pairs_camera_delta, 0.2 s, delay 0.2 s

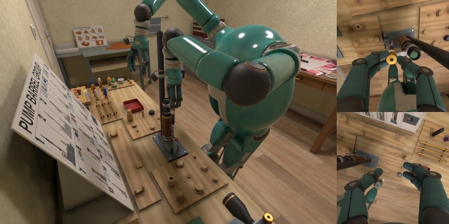R -145 -200 840, -16 92 36, -75 -35 56, 45, tips 0 -32 145, 12 30 147, -12 30 147. L 16 -36 706, 0 84 55, -28 -52 80, 15, tips 0 16 145, 12 -16 146, -12 -17 146. Base. Camera 617, -1 -84 -54

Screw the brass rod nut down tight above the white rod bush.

R: position x=+0 y=+0 z=+0 grip=+1 thumb thumb_x=+0 thumb_y=+0 thumb_z=+0 index index_x=+0 index_y=+1 index_z=+0 middle middle_x=+0 middle_y=+1 middle_z=+0 | L: position x=+1 y=+1 z=+0 rotation rx=+0.1 ry=+39.4 rz=+25.4 grip=-15 thumb thumb_x=+0 thumb_y=-12 thumb_z=-4 index index_x=+0 index_y=+12 index_z=-4 middle middle_x=+0 middle_y=+10 middle_z=-3 | base forward=+0 left=+0 turn_left=+0.0
